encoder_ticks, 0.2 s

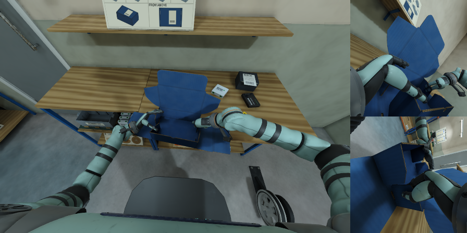R joints 43 53 -56 116 69 -52 -17, 439 -98 832, 40 0 -91, 2 100 1, 0, tips 14 36 103, 18 47 106, 3 45 104. L joints 10 23 -13 88 144 -59 -6, 437 105 871, -15 -99 4, -97 14 -20, 81, tips 15 12 103, 17 -85 105, 3 -90 105. Torso joints 249. Base. Head 3 49. Camera 130 4 1363, 56 4 -83, 6 -100 -1
2540,2655,1409,3365,2828,1461,1856,0,14,36,103,18,47,106,3,45,104,2157,2307,1901,3044,3683,1381,1980,81,15,12,103,17,-85,105,3,-90,105,249,0,0,2048,2084,2606

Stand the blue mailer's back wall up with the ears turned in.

2542,2653,1407,3360,2832,1460,1854,0,15,49,98,17,34,101,4,40,103,2163,2311,1897,3037,3685,1380,1990,81,6,15,101,18,-88,104,3,-89,105,249,0,0,2048,2085,2606
